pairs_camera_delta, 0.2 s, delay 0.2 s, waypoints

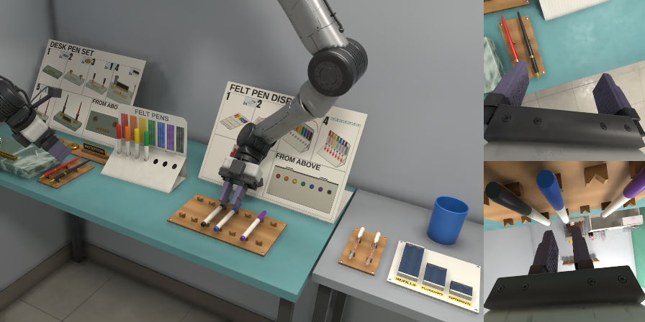R -31 98 1154, -37 88 -29, 90 27 -35, 23. L -474 -39 1169, 40 56 73, 64 40 -66, 94. Base. Camera 689, 7 -88 -46

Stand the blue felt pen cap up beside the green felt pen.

R: position x=+1 y=+3 z=+2 rotation rx=-2.2 ry=+0.0 rz=+0.7 | L: position x=+0 y=+0 z=+0 | base forward=+0 left=+0 turn_left=+0.0
